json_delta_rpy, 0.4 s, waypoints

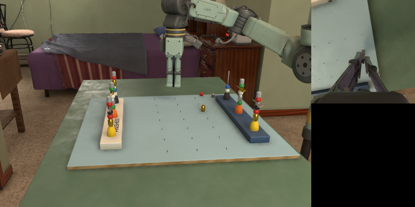R 641 -115 78, 0 0 -100, -23 -97 0, 9. Base. Camera 774 783 355, -7 -93 -37, -100 8 0

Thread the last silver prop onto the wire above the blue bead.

{"arm": {"position": {"x": -39.3, "y": 13.0, "z": 28.1}, "rotation": {"roll": 0.4, "pitch": 0.4, "yaw": -17.9}, "grip": 0.07}, "base": {"forward": -0.1, "left": 0.0, "turn_left": 0.0}}
